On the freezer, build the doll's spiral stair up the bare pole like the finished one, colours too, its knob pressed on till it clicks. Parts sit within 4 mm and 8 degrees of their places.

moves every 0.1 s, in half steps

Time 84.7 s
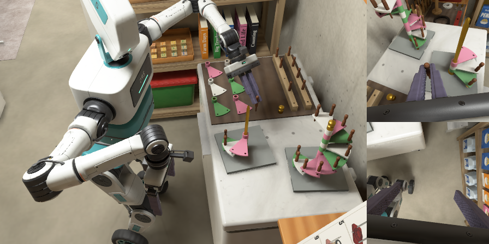C549 R473754395500600500475500403128e402701375 L555767499537568437413501450011e502721612

L408468447500518500500e506476486
L415478435500520500500
L425488422501520502500
L444506412501518502500
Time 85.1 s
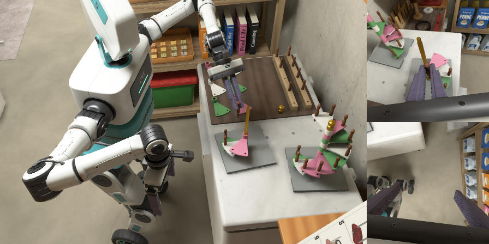C549 R473753395500600500475500403128e402701376 L537762486527569433407501463011e506716605

L458522406500518500500
L477536407499516498500e540504416
L493544417500512500500e534510422
L502540441500506500500e523514441
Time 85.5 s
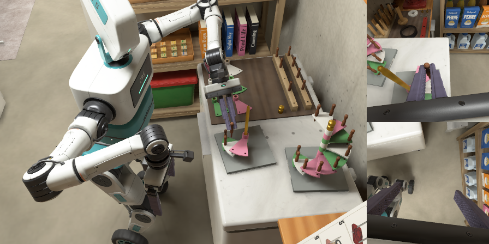C549 R473754395500600500475500403128e402701376 L531769466519570431404501474011e515717588

L506536469499502498500e512514469
L505532488
L502530499500500500500
L501518502
